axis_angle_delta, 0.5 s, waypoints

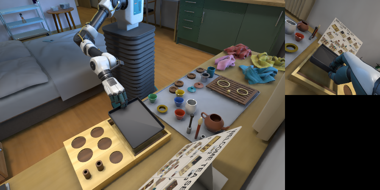R 522 -613 110, 29 -7 -96, 93 -23 29, 0, tips 15 41 123, 24 54 125, 6 54 125, -10 42 56, -22 42 51. Base. Camera 978 -969 631, -52 57 -63, 76 65 -4

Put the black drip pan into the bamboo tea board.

position: 0.0 -0.1 -5.0; rotation: 0.17 0.89 -0.43 1.4; gripper: 0.0; thumb: 0.1 1.3 -0.5; index: -0.2 -0.8 -0.3; middle: 0.0 -0.8 -0.4; ring: 0.0 0.0 0.0; little: 0.0 0.0 0.0
base: 0.0 0.0 0.0
